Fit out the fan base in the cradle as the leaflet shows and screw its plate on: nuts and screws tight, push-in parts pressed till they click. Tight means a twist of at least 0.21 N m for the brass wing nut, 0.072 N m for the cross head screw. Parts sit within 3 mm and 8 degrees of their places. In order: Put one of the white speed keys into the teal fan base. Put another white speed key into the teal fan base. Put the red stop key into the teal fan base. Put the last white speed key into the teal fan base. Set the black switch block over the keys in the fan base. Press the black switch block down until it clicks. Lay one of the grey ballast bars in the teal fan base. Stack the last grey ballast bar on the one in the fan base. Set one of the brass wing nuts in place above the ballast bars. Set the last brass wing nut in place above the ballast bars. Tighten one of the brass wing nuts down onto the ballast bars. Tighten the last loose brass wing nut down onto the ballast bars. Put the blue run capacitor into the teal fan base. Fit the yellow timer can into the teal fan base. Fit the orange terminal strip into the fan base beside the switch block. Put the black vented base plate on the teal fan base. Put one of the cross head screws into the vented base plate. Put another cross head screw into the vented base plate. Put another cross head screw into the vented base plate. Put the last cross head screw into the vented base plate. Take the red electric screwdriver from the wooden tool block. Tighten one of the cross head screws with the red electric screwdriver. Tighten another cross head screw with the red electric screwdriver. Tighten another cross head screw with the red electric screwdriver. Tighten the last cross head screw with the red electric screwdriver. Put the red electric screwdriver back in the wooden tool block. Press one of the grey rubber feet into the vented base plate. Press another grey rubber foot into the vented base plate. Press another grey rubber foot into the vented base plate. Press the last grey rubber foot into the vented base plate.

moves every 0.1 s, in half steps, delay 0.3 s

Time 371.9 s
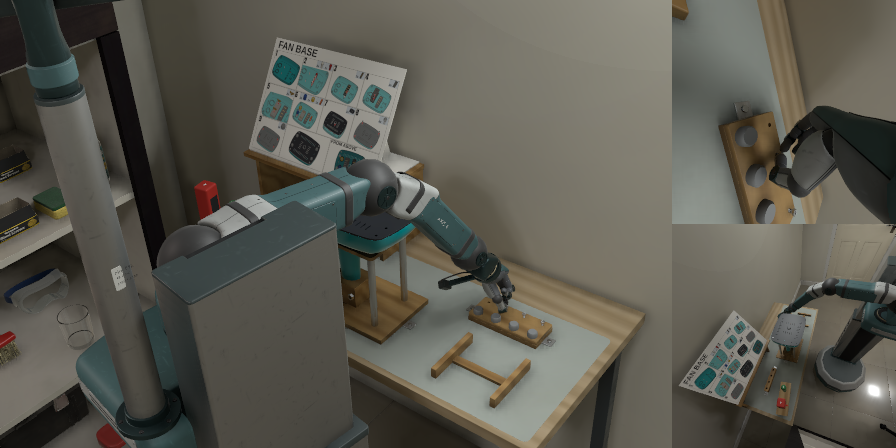C533 R575792606537590477532510594001t518533607i519554608m506544574e502677552

Rt500502499i500498499m500500499
Rt501505497i501496496m500500497
Rt501506496i501494496
Rm500500497
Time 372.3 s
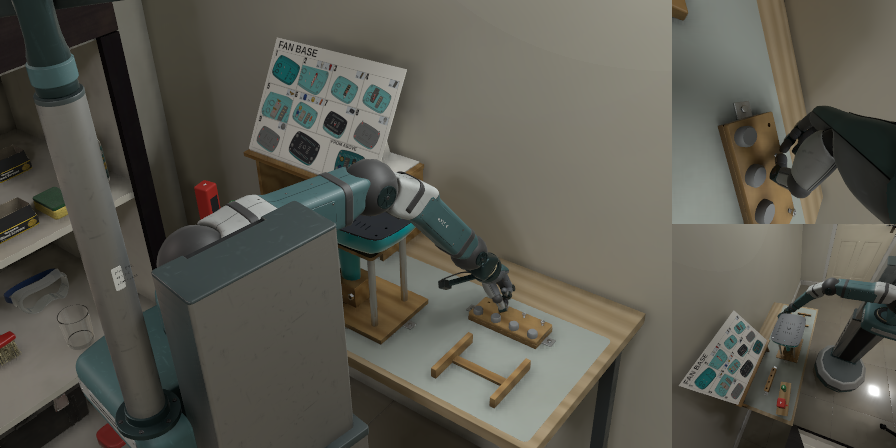C533 R575792606537590477532510594000t517534607i519554609m506543575e502677552

Rt501507497i502493497m500500497
Rm500500497
Rm500500497
hold
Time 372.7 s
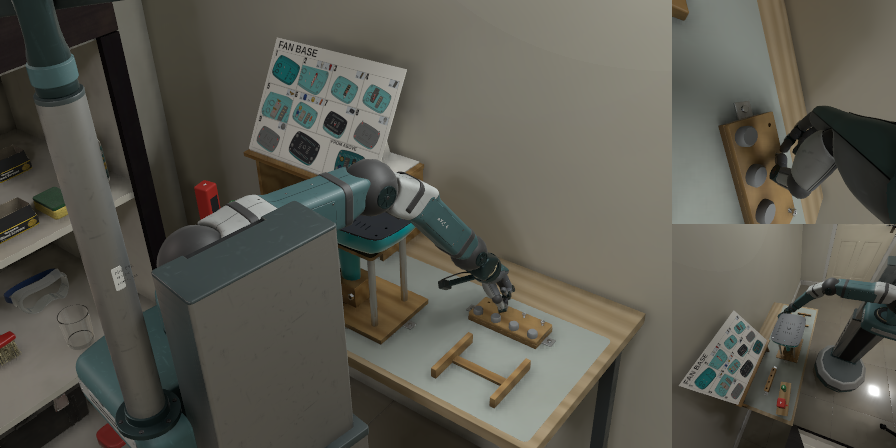C533 R575792606537590477532510594000t518535606i519554608m506544572e502677552

R499500498i499494496m500500497
R499494498
R500488500m500500497
R501482502
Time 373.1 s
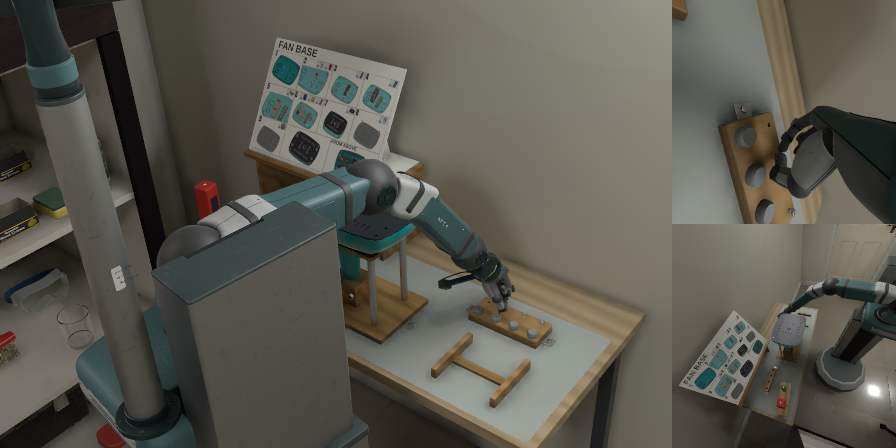C533 R575792606537590477533510594000t518535607i521553608m506544568e502677552

R500480500m500501498
R500478500
R500470500
R498452501498498501500
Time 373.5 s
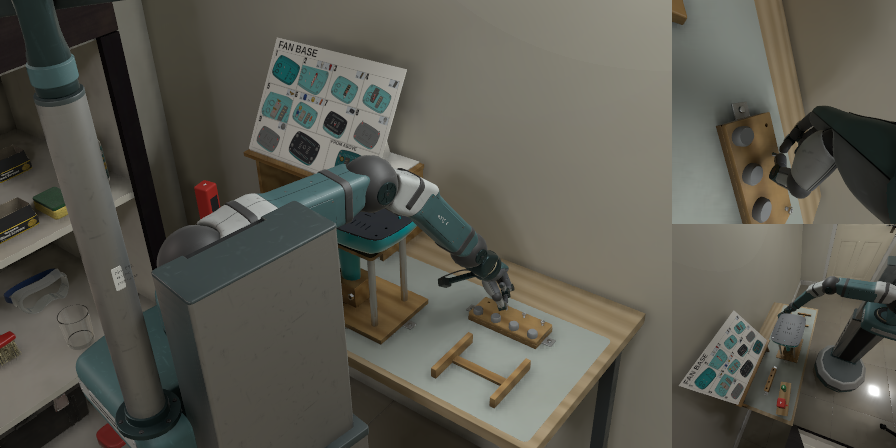C533 R575790606537590477532510594000t518534607i519553608m506544565e502675552

R496430501
R493408503
R484396504500498500500
R477392507
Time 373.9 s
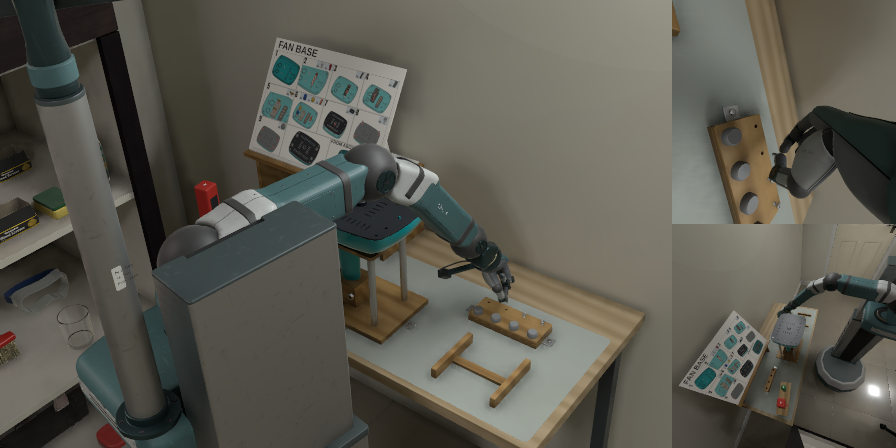C533 R575783606537590477532511594000t518534607i519553608m506545564e502668551

R469392510498496501500
R460396513498494501500
R450402515498492501500
R441408519498492501500
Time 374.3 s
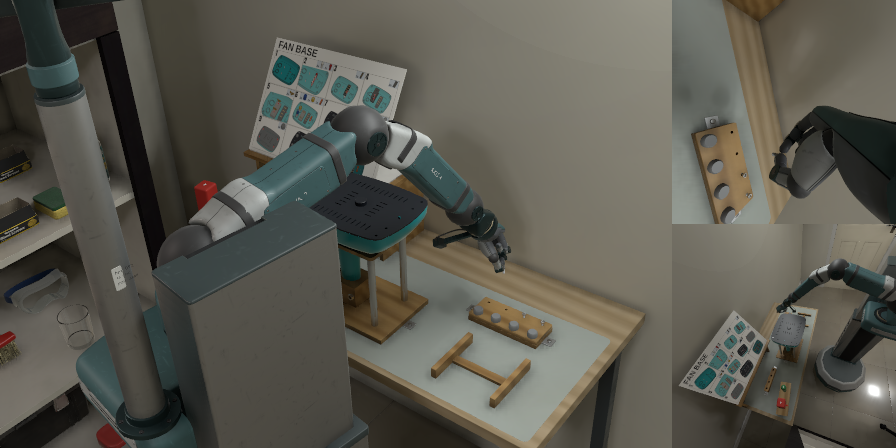C533 R572762607538590478531510595000t518534607i519553608m506545564e498649550

R434414524501490502500
R427420527500488500500t500508495m500500499
R421424529500488500500
R417428530500486500500
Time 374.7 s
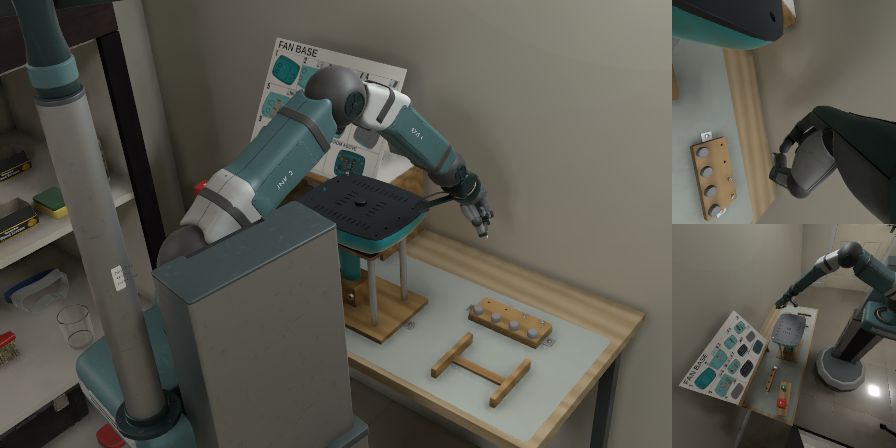C533 R562741610539590480525511596000t518534607i519553608m506545564e489630548

R414440532499486503500
R407454532499484503500
R418482528498486501500
R445520517498490501500
